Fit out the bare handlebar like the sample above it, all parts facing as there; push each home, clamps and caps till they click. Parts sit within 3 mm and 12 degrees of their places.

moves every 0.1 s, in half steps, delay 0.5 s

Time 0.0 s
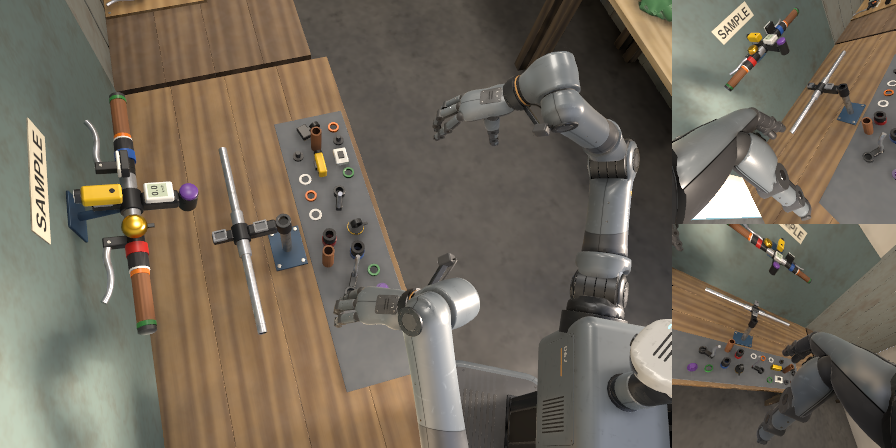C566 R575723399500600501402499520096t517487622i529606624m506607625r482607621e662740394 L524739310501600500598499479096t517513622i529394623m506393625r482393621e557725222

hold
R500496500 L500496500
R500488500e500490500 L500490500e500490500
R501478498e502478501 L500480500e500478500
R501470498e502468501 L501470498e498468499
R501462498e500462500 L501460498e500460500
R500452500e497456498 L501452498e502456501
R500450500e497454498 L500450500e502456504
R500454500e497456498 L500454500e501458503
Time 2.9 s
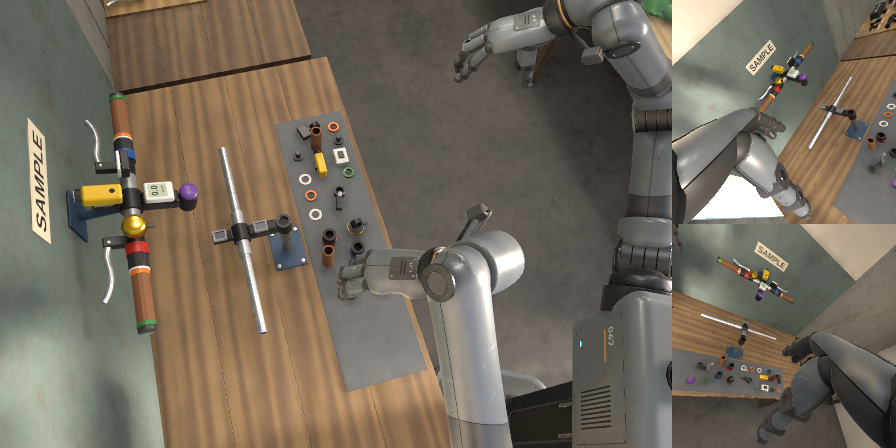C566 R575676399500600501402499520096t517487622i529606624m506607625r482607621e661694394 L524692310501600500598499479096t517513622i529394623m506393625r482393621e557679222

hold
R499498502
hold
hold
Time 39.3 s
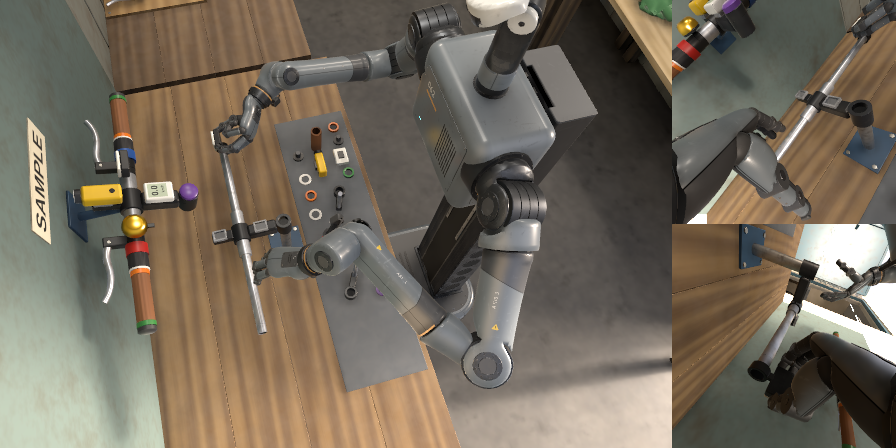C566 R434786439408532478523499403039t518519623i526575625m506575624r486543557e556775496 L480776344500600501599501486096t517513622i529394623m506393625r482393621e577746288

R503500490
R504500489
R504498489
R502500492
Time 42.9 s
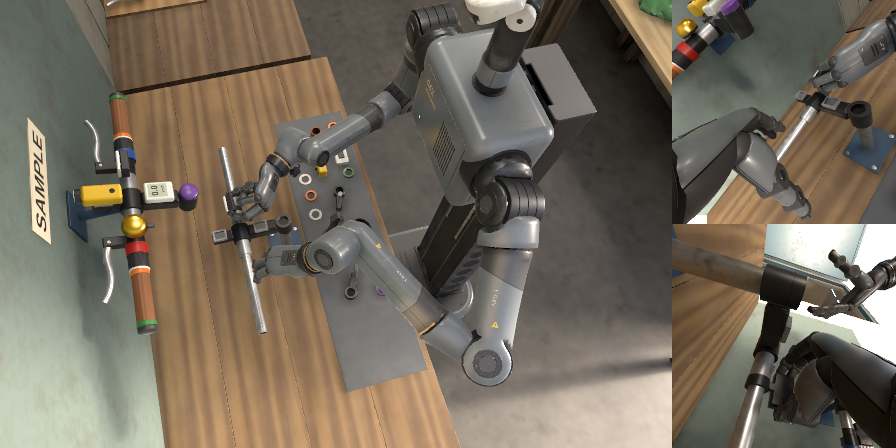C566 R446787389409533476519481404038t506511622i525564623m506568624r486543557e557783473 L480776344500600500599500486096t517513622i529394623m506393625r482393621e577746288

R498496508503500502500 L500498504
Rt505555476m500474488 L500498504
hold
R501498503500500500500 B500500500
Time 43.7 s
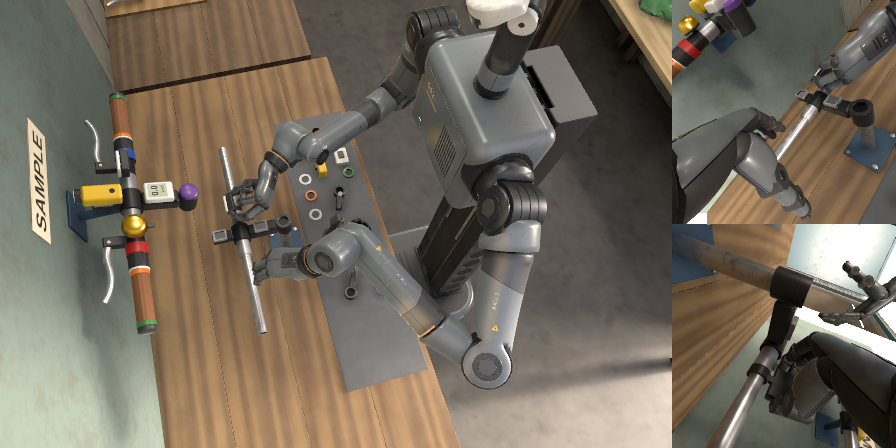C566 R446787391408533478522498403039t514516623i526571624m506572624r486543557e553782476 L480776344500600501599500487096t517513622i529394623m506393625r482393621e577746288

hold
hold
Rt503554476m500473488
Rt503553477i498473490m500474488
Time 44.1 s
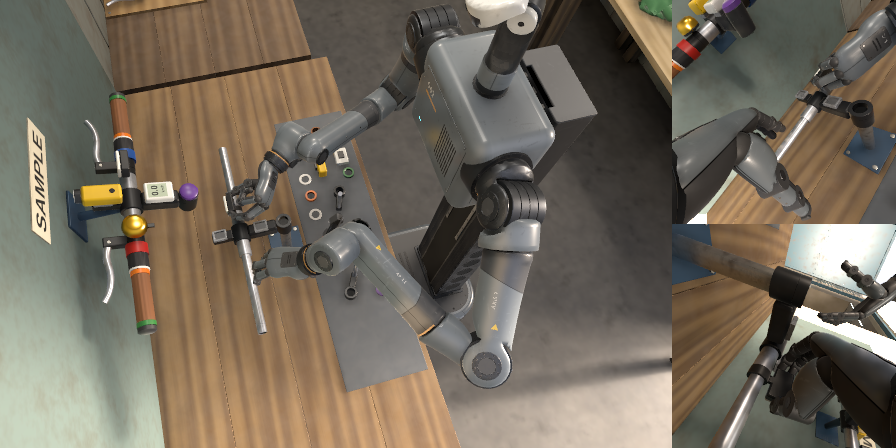C566 R446787391408534478522497402039t513516623i526571624m506572624r486543557e554782476 L480776344500600501599500486096t517513622i529394623m506393625r482393621e577746288

Rt499527494i499487497m500487496
Rt501500500i500500501m500499500
Rt500499500i500501500m500501500
Rt500499500i500502500m500501500
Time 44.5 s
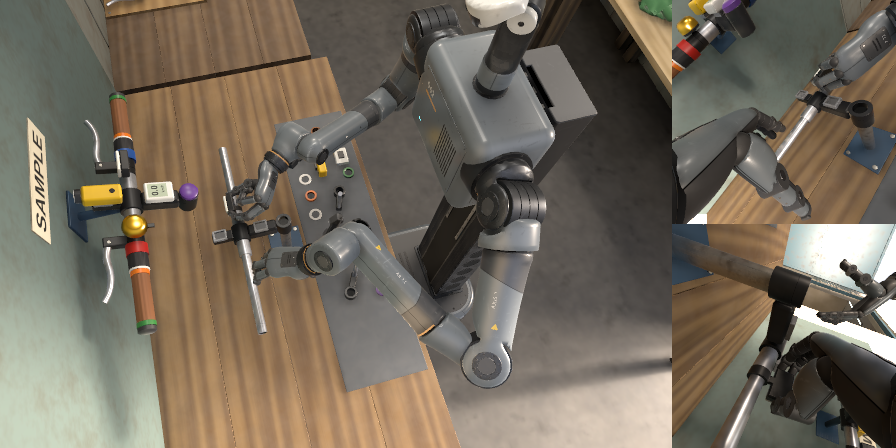C566 R446787391409534478522495402039t512516623i526571624m506572624r486543557e554782476 L480776344500600501599500486096t517513622i529394623m506393625r482393621e577746288

R500500500t499499499i500502499m500502499
Rt499498500i500503500m500503500
Rt502494499i501509500m500509500r500498504
Rt504494500i501510500m500510500r500499505
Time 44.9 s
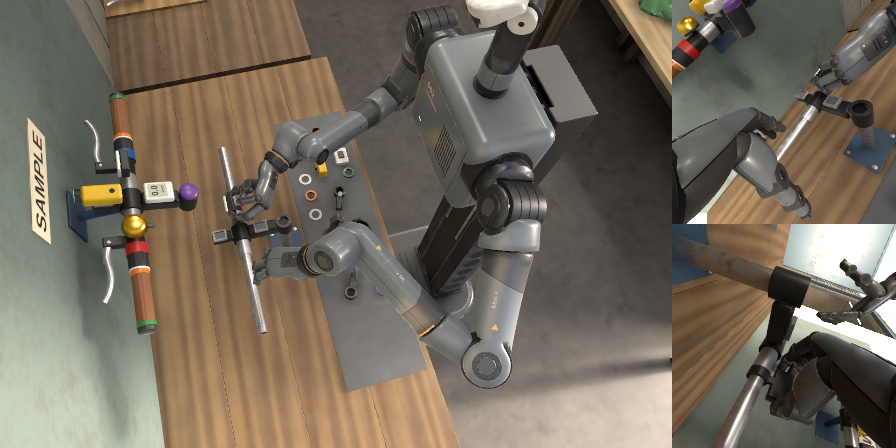C566 R446787391408534478522495402042t512514623i526572625m506573625r486543557e554782476 L480776344500600501599500487096t517513622i529394623m506393625r482393621e577746288

Rt504498500i501507500m500506500r500499505
Ri500502500m500501500r500499505
R503500502t501502501r500499505
R508498502502500501500t501502501r500499504
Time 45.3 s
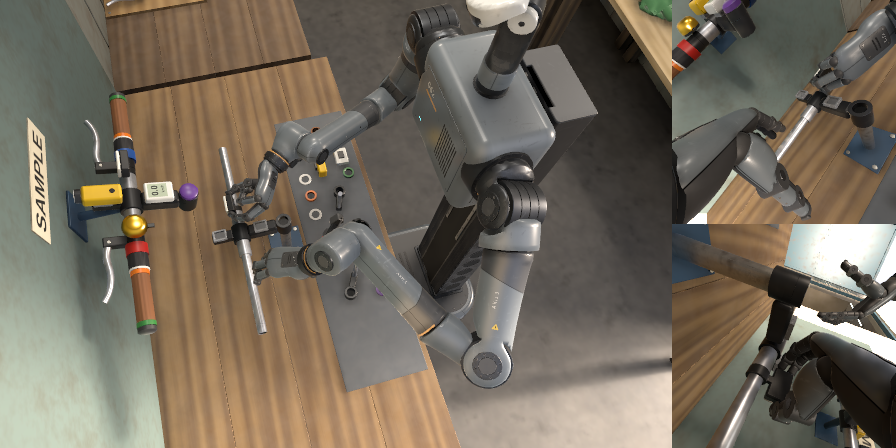C566 R446787391408533478522496403047t512512623i526575624m506576624r486543557e554782476 L480776344500600501599501487096t517513622i529394623m506393625r482393621e577746288

R517492503504498500500
R528484500503496499500i500499500
R541476493503488495500t500505500i500495500m500495500
R551468483508478491500t500504500
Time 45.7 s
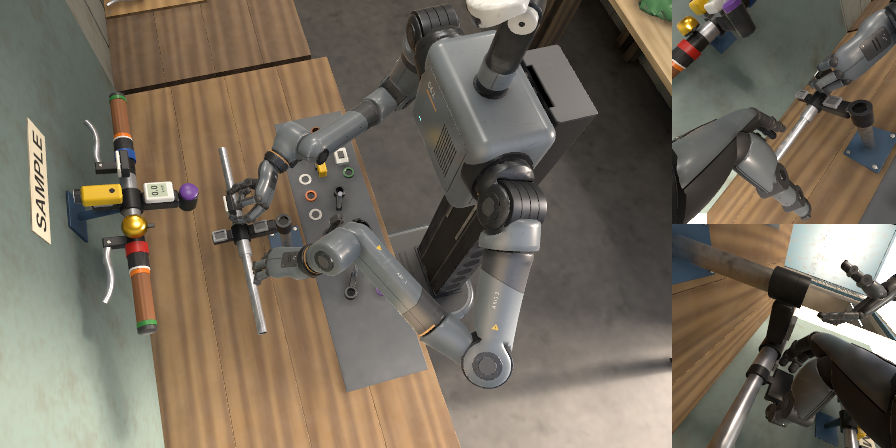C566 R446787391408534478522497403058t516509623i527583624m506583625r487541563e554782476 L480776344500600501599501487096t517513622i529394623m506393625r482393621e577746288

R558464471511470485500t500504500i500496500m500495500e461486533
R562468459514464483500t500501500i500499500m500499500
R568474453519460483500t501511499i500495500m500495499r500500499
R571482453521458484500t500502500i500499500m500499500r500500501
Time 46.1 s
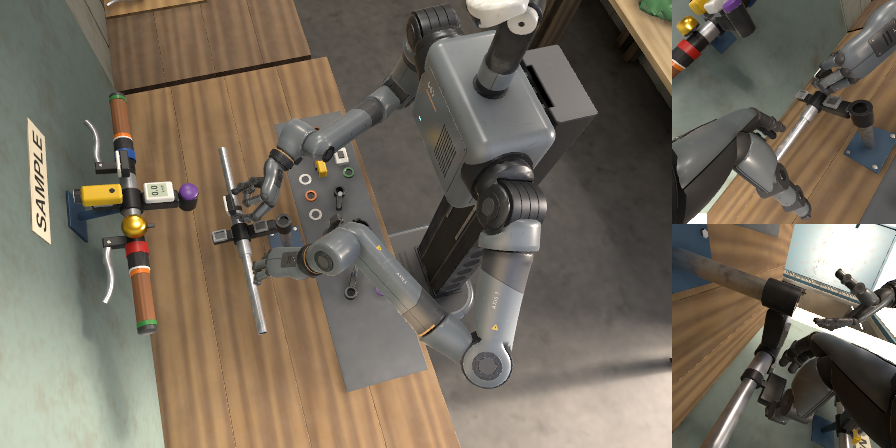C566 R451784391409535476525499403056t517510624i527583624m506583625r487541566e556782477 L480776344500600501599500487096t517513622i529394623m506393625r482393621e577746288

R575492457521458484500t501507499i500496500m500496499r500499500
R576500463522460485500t500497500i500502500m500502500r500500501e440480491
R577508470526460487500e447484484
R577516477528462488500i500502500e451484481
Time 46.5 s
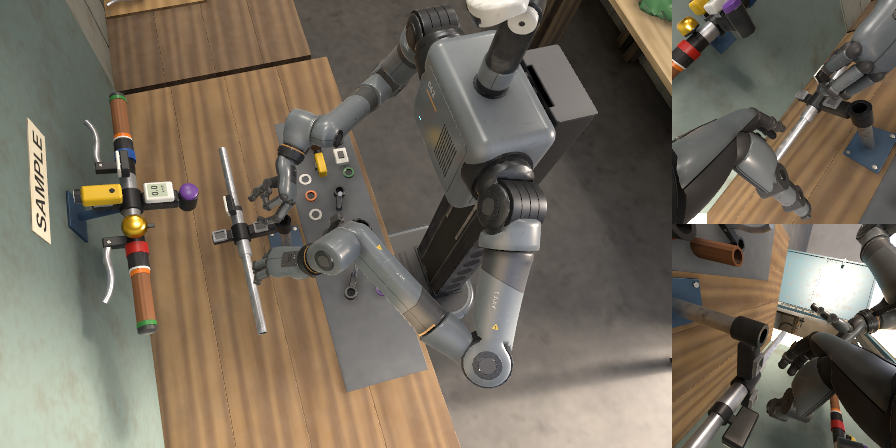C566 R464778383421547460547504412047t517514624i526578624m506578625r487541566e548779484 L480776344500600501599501487096t517513622i529394623m506393625r482393621e577746288

R577522486528462488500e455484481
R574526496529462489500e460484482
R570530506530464487500
R567532512530466487500
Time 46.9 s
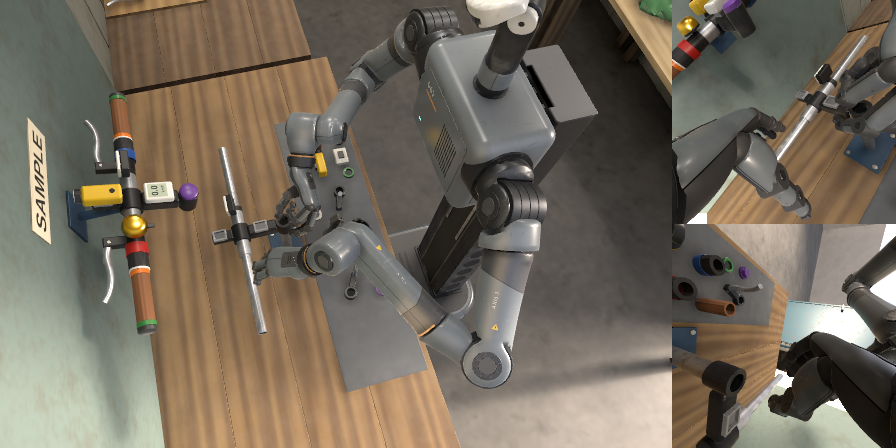C566 R482777374441562449572511431040t517519623i526576624m506576624r487540567e534774485 L480776344500600501599501487096t517513622i529394623m506393625r482393621e577746288

R562534521531466490500
R558538528533466491500
R551544536533466491500
R547548543534466489500
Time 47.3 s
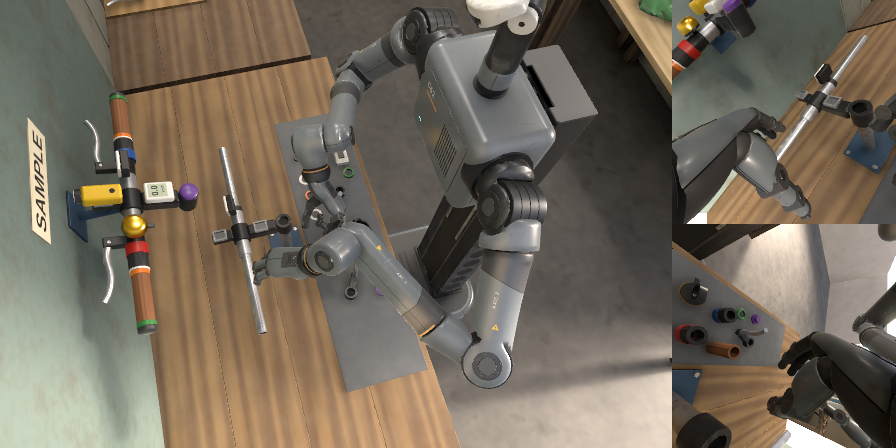C566 R499783372461577450589517457044t517517623i526577624m506577624r487540567e524771481 L480776344500600501599501487096t517513622i529394623m506393625r482393621e577746288

R540554551536466489500e489496487
R535564552536464489500e476484486
R526566547534466489500e456466489
R516564541528470491500e456466484
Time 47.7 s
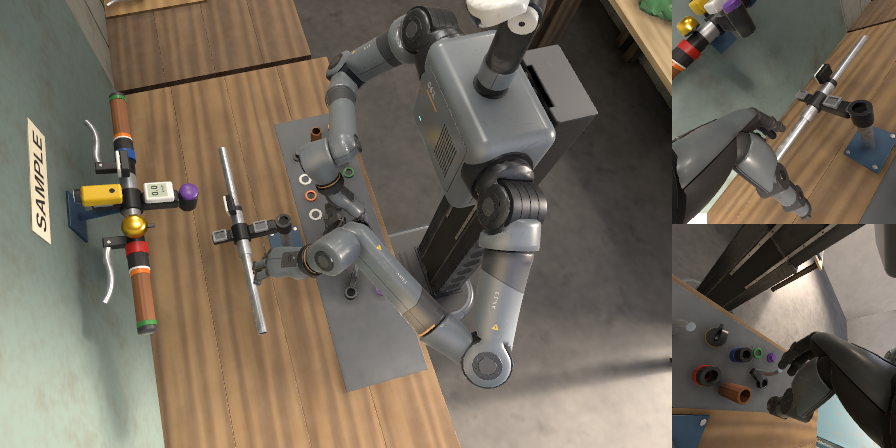C566 R513792378478590463597517486044t517517623i526577624m506577624r487540567e518768478 L480776344500600501599501487096t517513622i529394623m506393625r482393621e577746288

R509552528523478492500e472480480
R505536516515486495500e483488481
R502520508506492497500e485488489
R502508504e487488495
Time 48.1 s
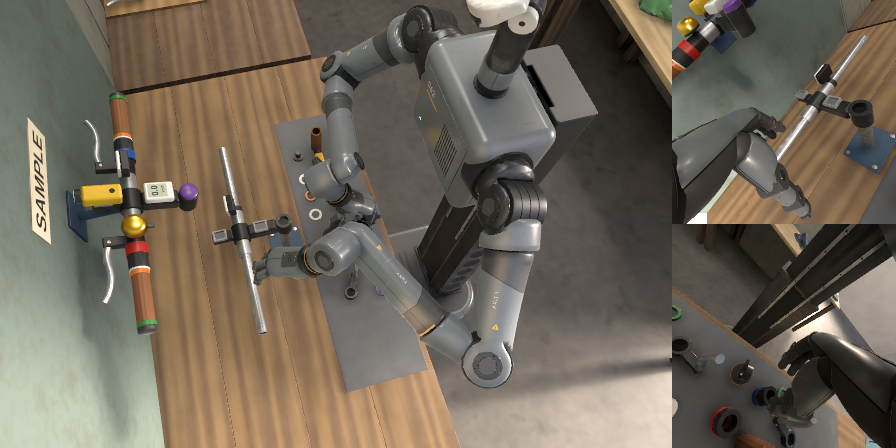C566 R522805390493599485598509516044t517517623i526577624m506577624r487540567e514765475 L480776344500600501599501487096t517513622i529394623m506393625r482393621e577746288

R501500503502500501500e491490500
R499500502
hold
R501500498
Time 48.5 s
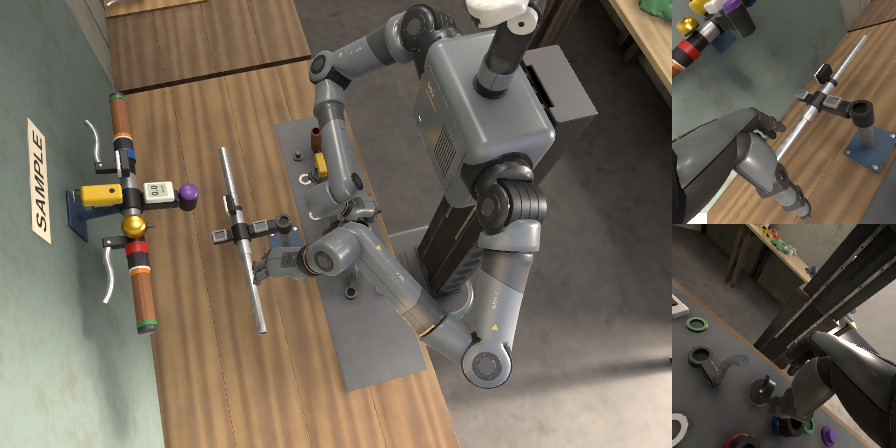C566 R524816396499600499595501531044t517517623i526577624m506577624r487540567e507760472 L480776344500600501599500487096t517513622i529394623m506393625r482393621e577746288

hold
hold
hold
R500506500
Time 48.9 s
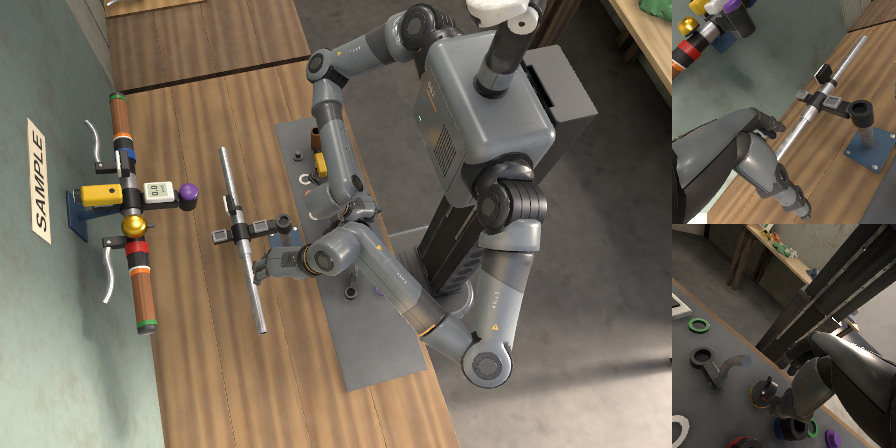C566 R524816396499600500595501532044t517517623i526577624m506577624r487540567e505758471 L480776344500600501599501487096t517513622i529394623m506393625r482393621e577746288

R500514500498498499500
R499524502
R499532502500498500500
R502534501500498500500
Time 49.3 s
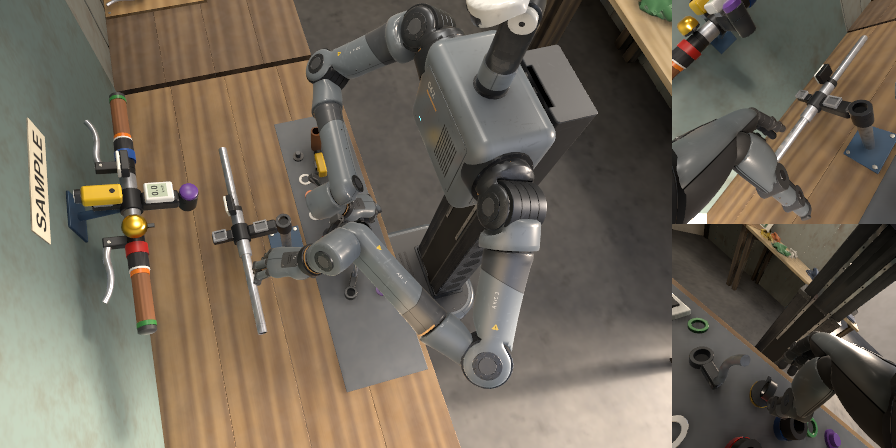C566 R524816396499600500595501532044t517517623i526577624m506577624r487540567e505758471 L480776344500600501599501487096t517513622i529394623m506393625r482393621e577746288

R502530501
R500520500
R500510500t500503500i500498500m500498500
Rt500505500i500495500m500496500
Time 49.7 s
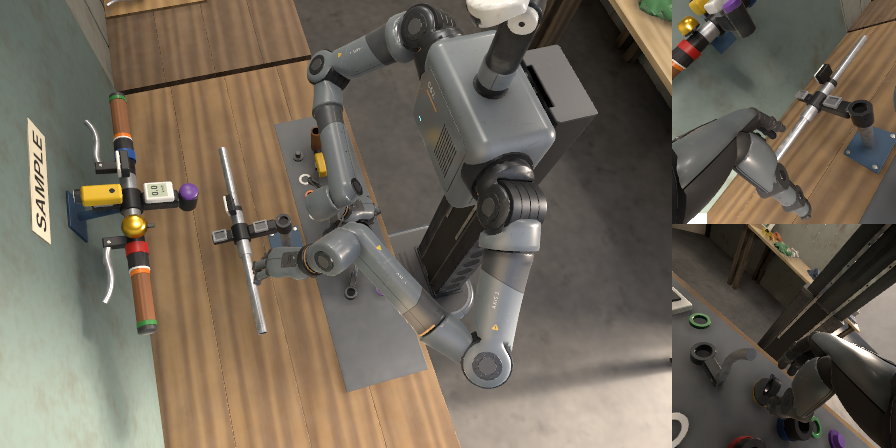C566 R524820396500600500594500533044t517517623i526577624m506577624r487540567e505759471 L480776344500600501599501487096t517513622i529394623m506393625r482393621e577746288

Rt500505500
Rt500504500i500496500m500496500
Rt500504500i500496500m500496500
Ri500496500m500496500
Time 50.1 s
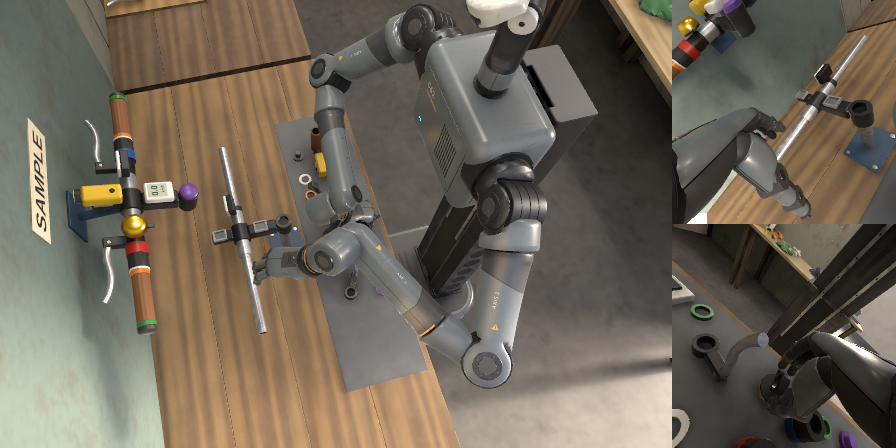C566 R524826396500600500594500534044t517517623i526577624m506577624r487540567e507760470 L480776344500600501599501487096t517513622i529394623m506393625r482393621e577746288

Rt500503500i500496500m500496500
Rt500499500i500501500m500496500
Rm500496500
Rt500504500i500498500m500500499
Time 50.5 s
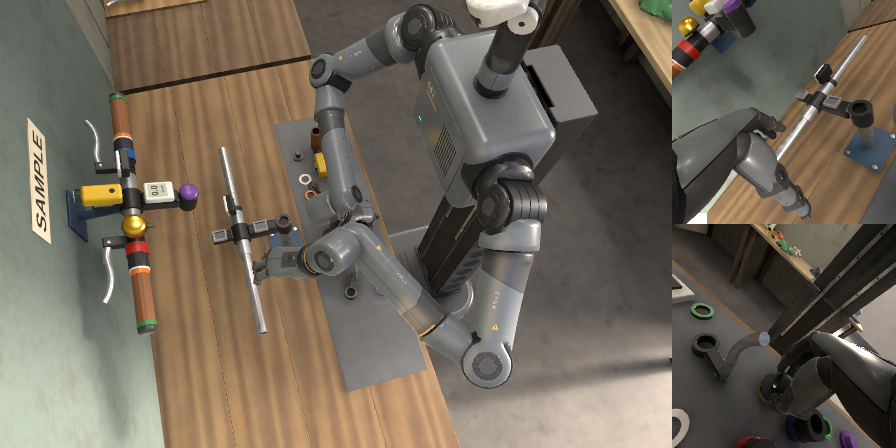C566 R524826396500600500594500534034t517522623i526572624m506573624r487540567e507760470 L480776344500600501599501487096t517513622i529394623m506393625r482393621e577746288

Rt500510498i500495499m500499499r500500497
hold
Rt501506499r500500497
R500496500t501506499m500497500r500500497
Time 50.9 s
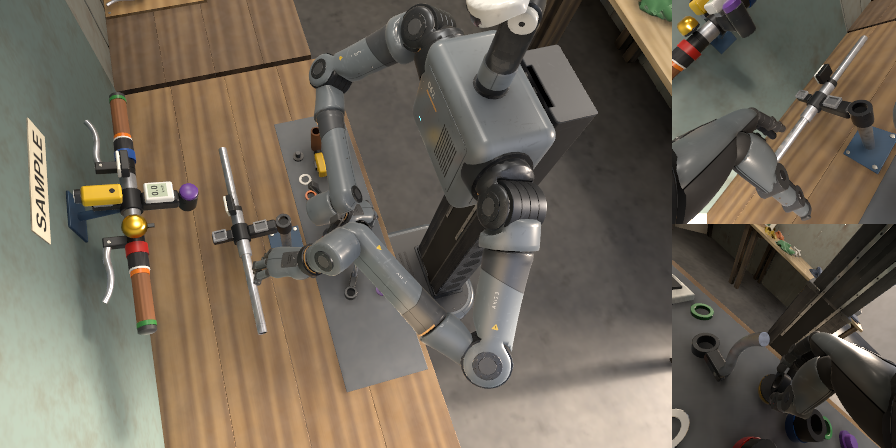C566 R524826396500600500594500534030t517523624i526570625m506569624r487540567e507760470 L480776344500600501599501487096t517513622i529394623m506393625r482393621e577746288

R502492501t502508498i500495499r500500497
R503484502497500501500t501508498m500497499r500500497
R508478502496504500500t501509498i499494499m500496499r500500497
R520480505494514499500
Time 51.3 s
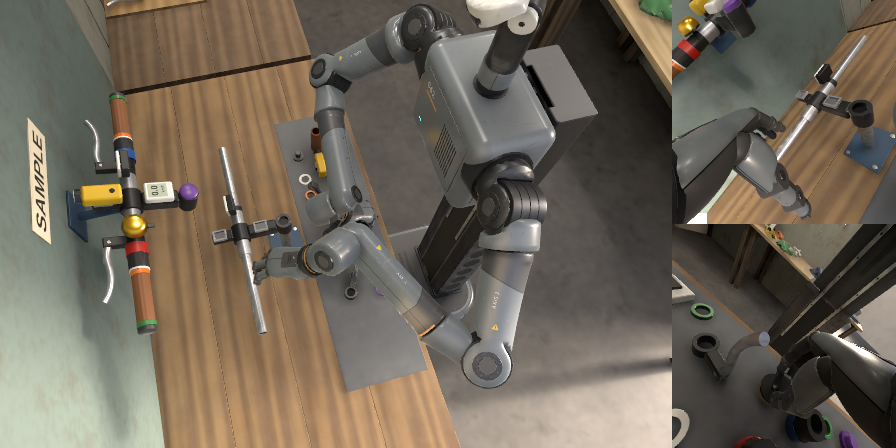C566 R524826396500600500594500534028t516525623i526570625m506569624r487541564e507760470 L480776344500600501599501487096t517513622i529394623m506393625r482393621e577746288

R534484505492524498500r500501497
R545490502492534498500
R549496498493542496500
R546496492496546495500r500501499
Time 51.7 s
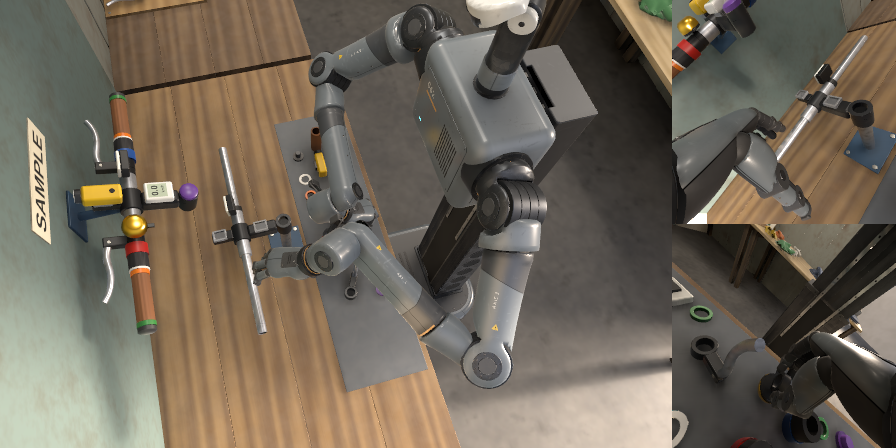C566 R524823396499600498594501533028t517525623i526570624m506568624r487541561e506760471 L480776344500600501599501487096t517513622i529394623m506393625r482393621e577746288

R538496485498548496500
R527498481500548496500t502510498i499493499r500501499
R518498476503548495500t502509499i499494499
R509500473505550496500
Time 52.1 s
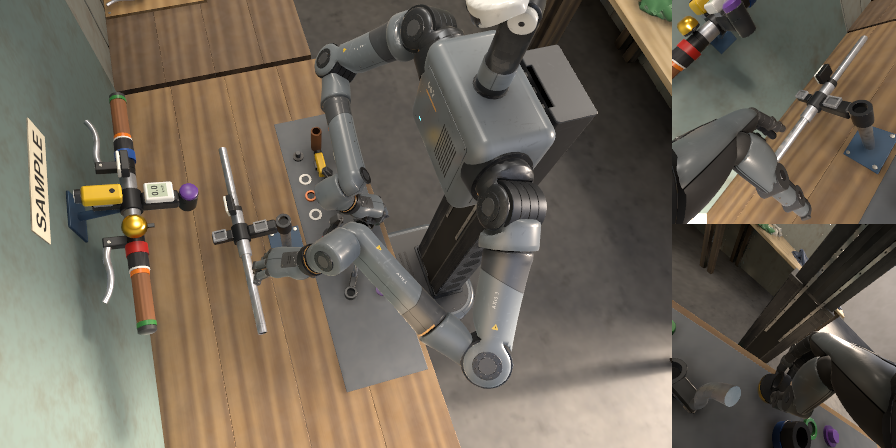C566 R533821397500600493599501513027t517525623i526570625m506568624r487541558e510761479 L480776344500600501599501487096t517513622i529394623m506393625r482393621e577746288

R499502469505550498500
R492504470507544499500t501509498
R486504472507538499500t501511497i499493498
R485504478504528500500t501509498i499494499
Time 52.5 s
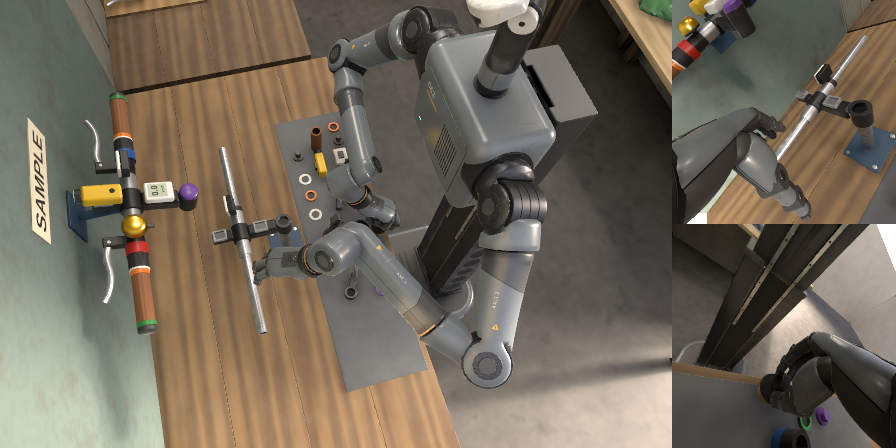C566 R540820393500600492597498476027t517525623i526570625m506568624r486543557e519765486 L480776344500600501599501487096t517513622i529394623m506393625r482393621e577746288

R489502487502516501500
R493500496502508501500
R497500498
hold
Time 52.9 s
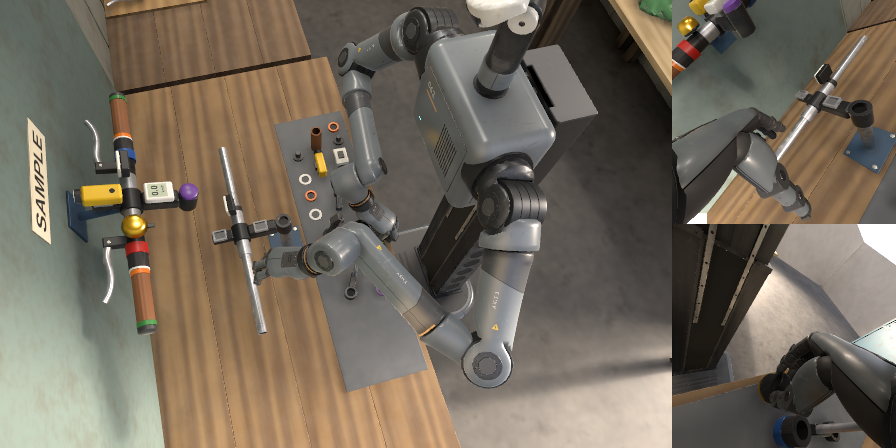C566 R539821387500600497582498443027t517525624i526570625m506567624r486543557e525769487 L480776344500600501599501487096t517513622i529394623m506393625r482393621e577746288

hold
hold
hold
hold
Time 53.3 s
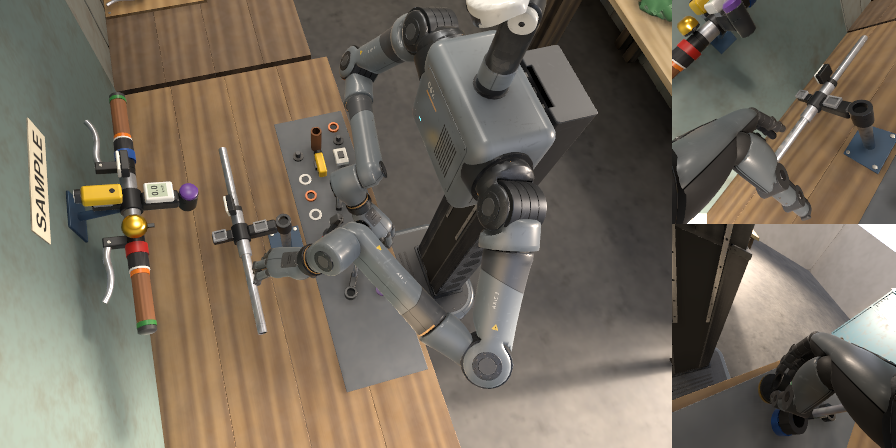C566 R537821385500600499575500434026t517526623i526570625m506567624r486543557e526770486 L480776344500600501599501487096t517513622i529394623m506393625r482393621e577746288

R499506502502504501500t502509498i499491498m500498499
R499512502504506500500
R499516502505508498500
R500516500505508498500
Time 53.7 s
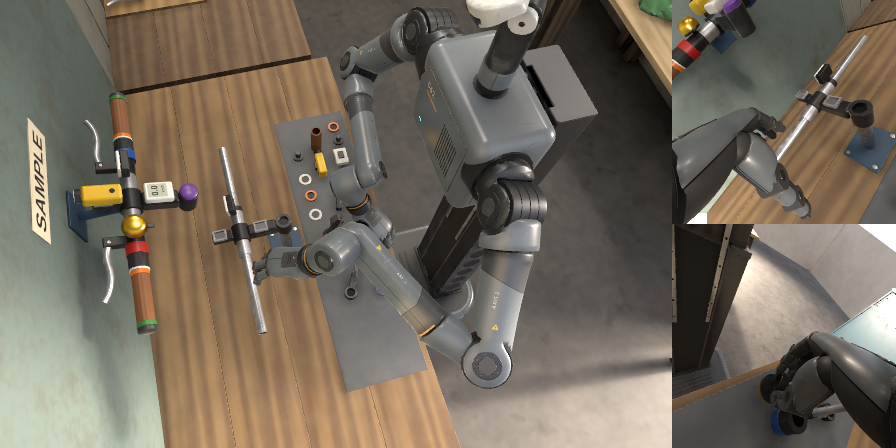C566 R537821384500600499575500434026t517526623i526570625m506566624r486543557e526770486 L480776344500600501599501487096t517513622i529394623m506393625r482393621e577746288

R500512500
R500508500
hold
hold
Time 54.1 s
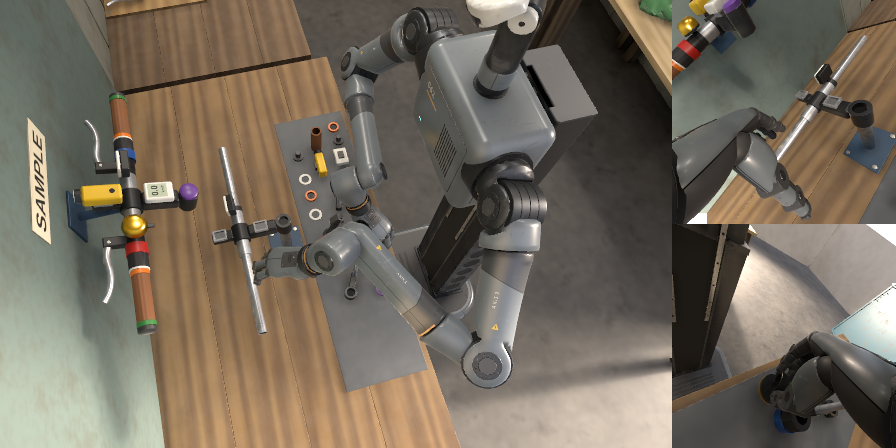C566 R537823385499600502573501432025t517526623i526570625m506565623r486543557e527771486 L480776344500600501599501487096t517513622i529394623m506393625r482393621e577746288

hold
hold
Lr501508501
Lr503537497
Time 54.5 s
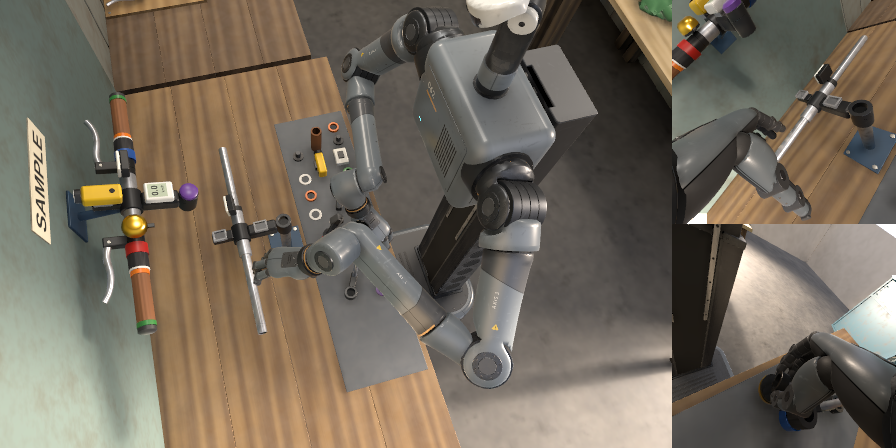C566 R537826385500600503571502430025t517526623i526570625m506565623r486543557e528771485 L480776344500600501599501487096t517513622i529394623m506393625r482393621e577746288

Lr505563472
Lr504555452
Lr502530453
hold
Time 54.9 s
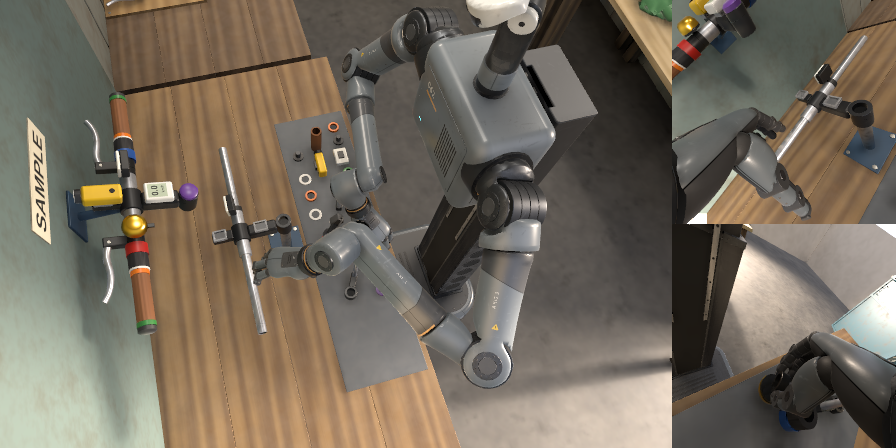C566 R537825385500600503571502430025t517526623i526570625m506565623r486543557e528771485 L480776344500600501599501487096t517513622i529394623m506393625r482393621e577746288

hold
Rm500500501 Lr500500495
Rt501505499i500496499 L499500493499500502500t500495501i499505501m500506500
Rt500499500i500499500m500500499 L499500481495496504500t500489502i499511501m500511500
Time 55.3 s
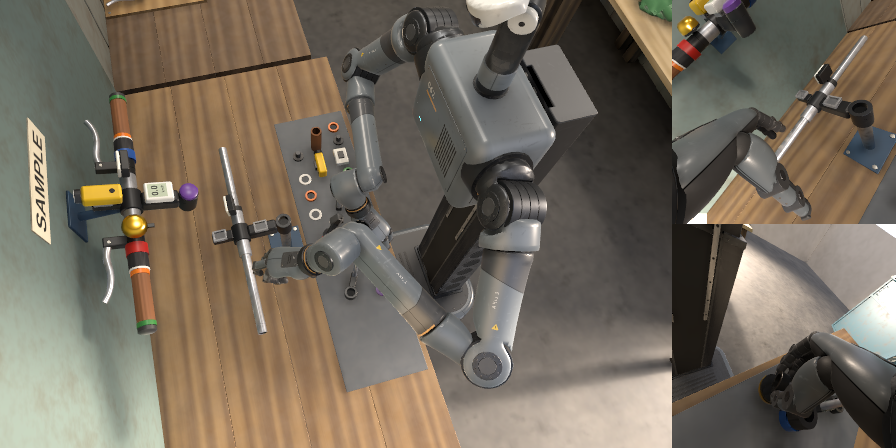C566 R537825385500600503571502430025t517526623i526570625m506565623r486543557e528771485 L480776344500600501599501487096t517513622i529394623m506393625r487458586e577746288

Ri500501500m500501499 L499500461492490507500t500487502i499511501m500512500
Rt500498500i500502500m500502499 L500502436486484513500t500488501i499512500m500512500
R500496500t500498500i500503500m500503500 L501506413481478517500i499512500m500512500
R500492500t500497500i500503500m500503500 L503512401476474521500i499511500m500512500
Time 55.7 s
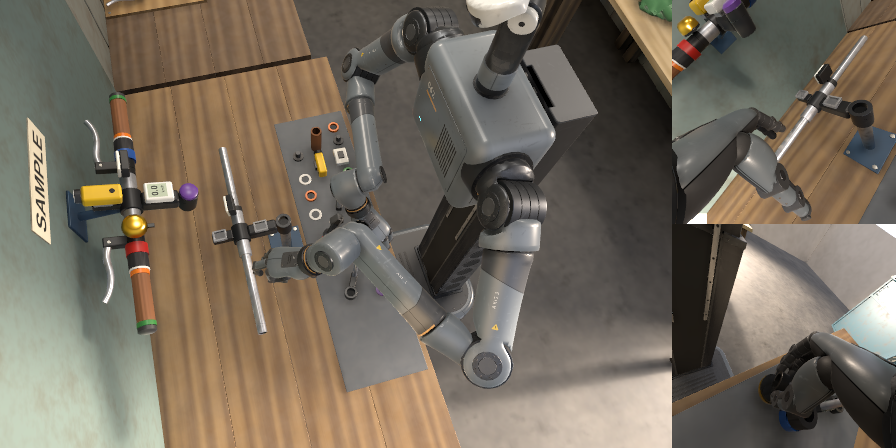C566 R537825385500600503571502430025t517526623i526570625m506566624r486543557e528771485 L480776344499600501599501486096t517513622i529394624m506393625r487460569e577746288

R497482501t500493500i501506500m500508501r500499504 L510524398472472521500t500497498i499511500m500512500
R492470502500504500500m500508501r500499505e502498505 L520536403469474519500t500492499i500505500m500505500
R477458508496508500500r500499505 L530548416467478518500t500489500i500505500m500505500
R459450516494516499500m500503501r500499505 L540556430468480516500t500499500i500501500m500501500
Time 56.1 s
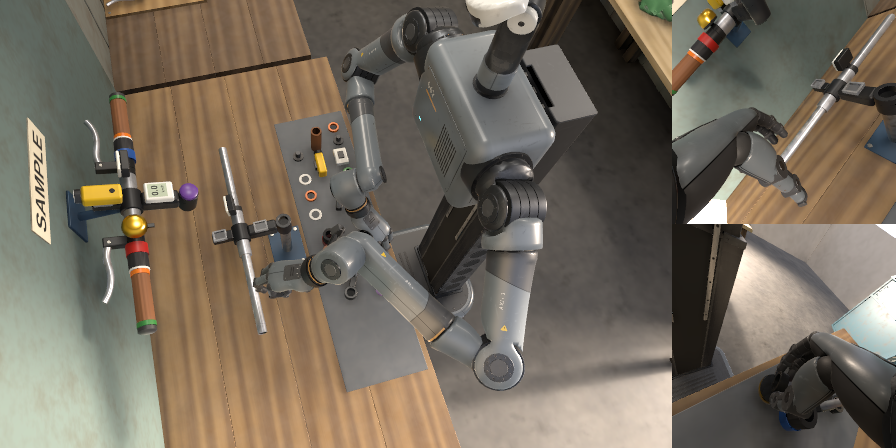C566 R537825385500600503571502430029t517524624i526572625m506567623r486543557e528771485 L480776332492599492600507495074t517498626i528409625m506408625r487460567e582745287

R440444525492524498500i500500499r500499505 L551562451469486514500t500488499i499509499m500509498r500500498
R422444532490530497500m500501500r500499504 L561566473470492513500t500499500i500502500m500502500r500500499e559512522
R411444535491534495500 L570564494471498511500t500495500e559506522
R407444534493536496500r500500501 L580562513472506509500i500497500e561502523
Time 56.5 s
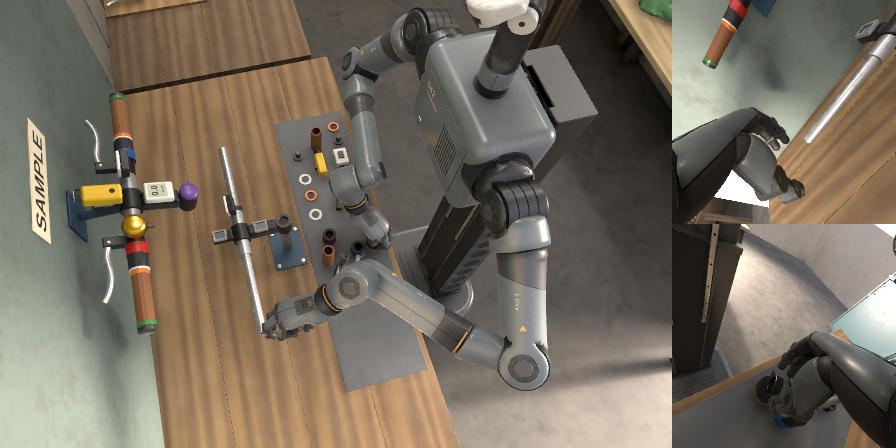C566 R535820385500600503570502428042t517518624i526577625m506575624r487542560e527771486 L483782309482593469597523512056t517492624i527420625m506419625r487460567e595745287

R408446533496536495500 L585556532473512510500e560494520
R409446531498538496500 L586546551478516510500e552490518
R406446532499538497500 L583536565481518510500e544488516
R407448534499538497500 L577528576482522511500e535492515
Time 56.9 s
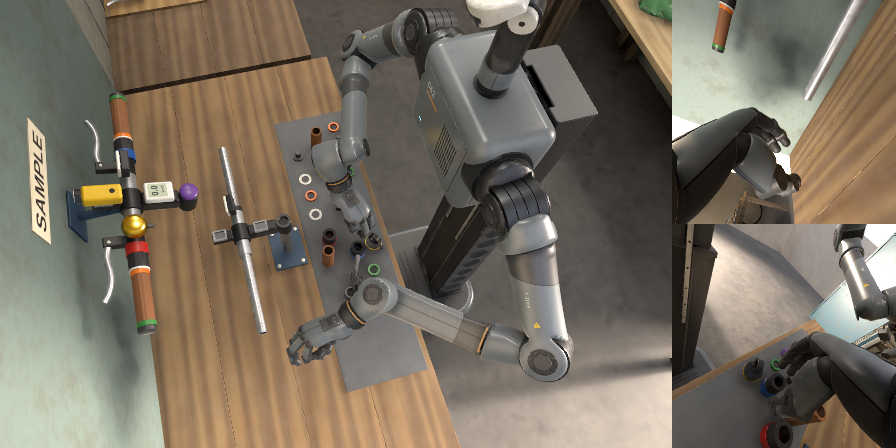C566 R521808390502600496554495416044t516517624i526577624m506577625r487540566e528766495 L495796299476581446592536514043t517485623i526425625m506425624r487460566e608748292

R405450533499540497500 L571522586484522512500e528498516
R404452535501542498500 L564518594485522510500
R406454536502542501500 L559516598486522508500
R409460535502542501500 L554514600487522506500
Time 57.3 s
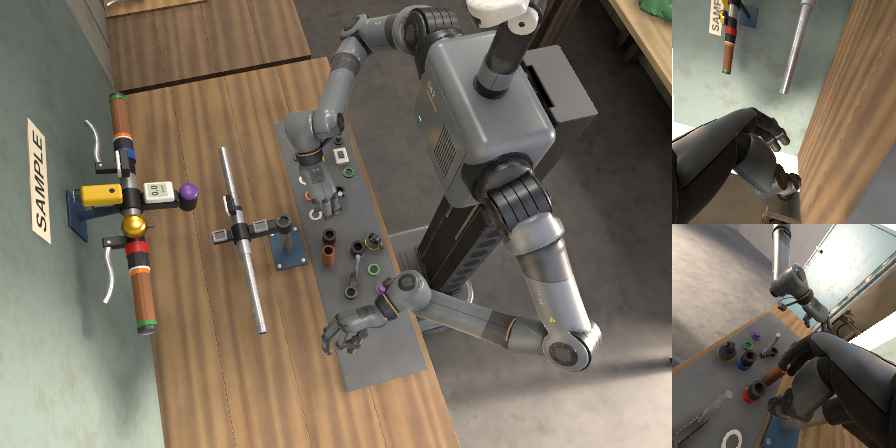C566 R500795397503600491528491405044t516517624i526578624m506577624r487540566e528760502 L513806308465568435590544498044t517484624i526423624m506423625r487460566e621747296

R408464537500542500500 L547514603486520504500
R407468539501542503500 L541516606487520502500
R408476540501544507500 L534518609487520499500
R409484543501544510500 L532520610488518498500
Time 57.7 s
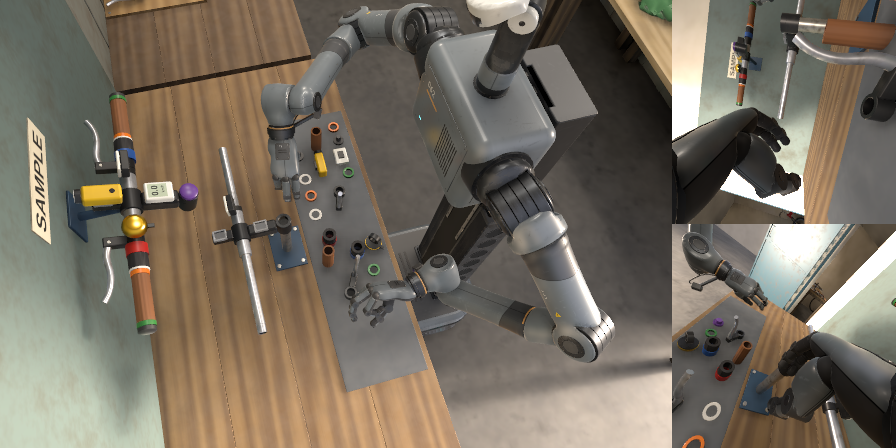C566 R479784405502600490497490400044t516517624i526578624m506577624r487540566e526756505 L528811327449557435584550478044t517484624i526423624m506423625r487460566e627747300

R417492540503542511500 L527520610489518496500
R429500536505536512500 L523522610489518491500
R448504526505526512500 L520524603490516490500
R468506516504516509500 L516524594492514491500
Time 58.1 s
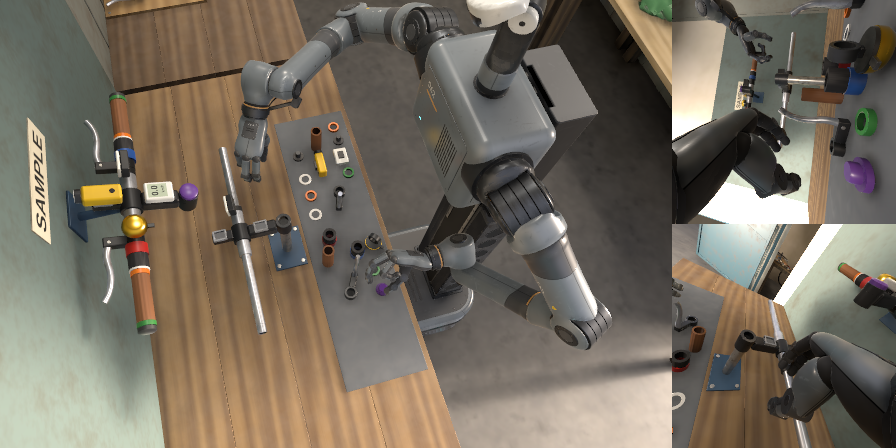C566 R458776413498600491466490407044t516517624i526578624m506577624r487540566e523753506 L538814351438549439578549460044t517484624i526423624m506423625r487460566e631753307

R484504507502508505500 L510520572492510493500
R495502504501504503500 L507512545496506495500
R499502502 L505506524498504496500
L501502510
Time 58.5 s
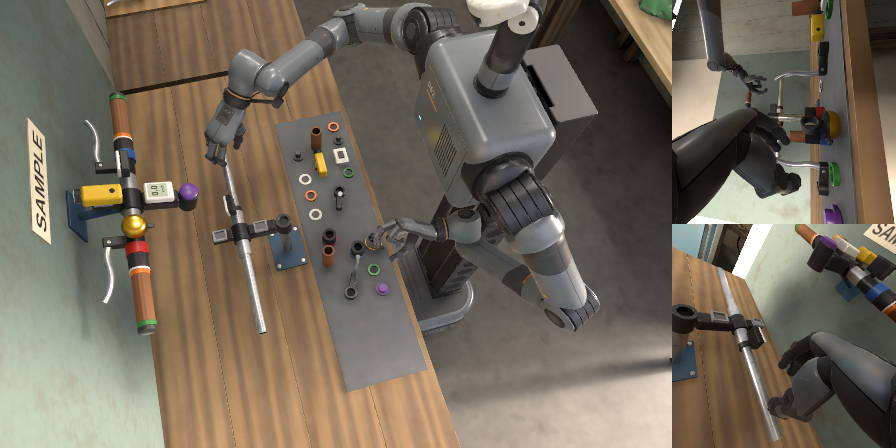C566 R440774422488599494441488420044t516517624i526578624m506577624r487540566e521753505 L544819376432546443573541446044t517484624i526423624m506423625r487460566e631761319

hold
hold
hold
hold
